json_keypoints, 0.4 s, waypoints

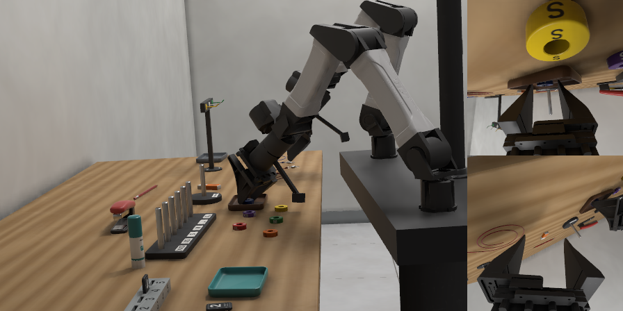R 304 -341 881, 69 32 -65, 10 85 52, 75. L 422 -82 817, 61 -46 -65, 61 80 1, 48. Camera 390 1741 1216, 3 -99 -16, -100 -2 -7
{"right": {"points": [221.0, -379.0, 958.9, 299.5, -380.8, 856.5, 308.6, -300.3, 906.2]}, "left": {"points": [349.0, -26.9, 894.9, 442.6, -54.8, 817.3, 401.5, -108.9, 817.0]}}

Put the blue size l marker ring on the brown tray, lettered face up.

{"left": {"points": [329.6, -12.0, 939.9, 426.4, -35.1, 861.8, 378.0, -98.6, 861.5]}}
